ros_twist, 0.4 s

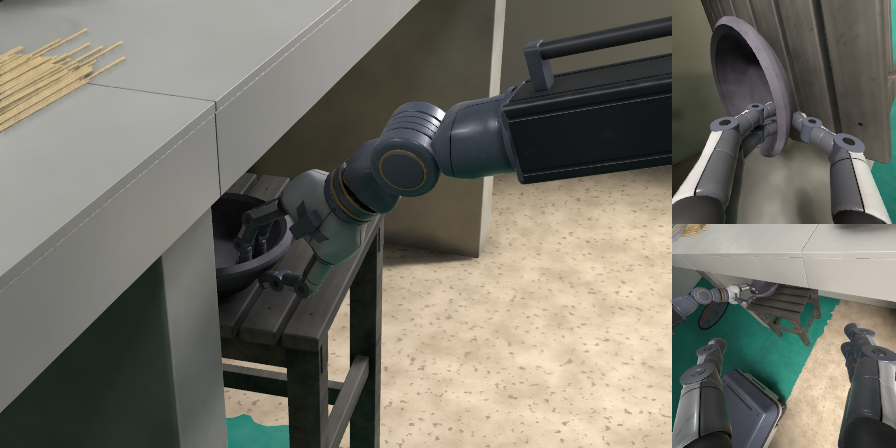R 538 -363 769, 53 59 -61, 52 -79 -32, 126, tips 0 -75 146, 12 74 147, -12 74 147. L 754 97 492, 70 -14 -70, -66 25 -71, 10, tips 0 16 145, 12 -11 147, -12 -12 147. Camera 344 963 1062, 31 -82 -48, -94 -35 -1

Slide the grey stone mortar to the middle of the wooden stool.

right_twist: {linear: {x: 0.000, y: 0.000, z: 0.000}, angular: {x: 0.00, y: 0.00, z: 0.00}}
right_gripper: {position: 0.126}
right_thumb: {thumb_x: 0.000, thumb_y: 0.000, thumb_z: 0.000}
right_index: {index_x: 0.000, index_y: 0.000, index_z: 0.000}
right_middle: {middle_x: 0.000, middle_y: 0.000, middle_z: 0.000}
left_twist: {linear: {x: 0.003, y: -0.034, z: 0.001}, angular: {x: -0.01, y: 0.02, z: -0.02}}
left_gripper: {position: 0.000}
left_thumb: {thumb_x: 0.000, thumb_y: -0.035, thumb_z: -0.020}
left_index: {index_x: 0.000, index_y: 0.028, index_z: -0.015}
left_middle: {middle_x: 0.000, middle_y: 0.028, middle_z: -0.015}
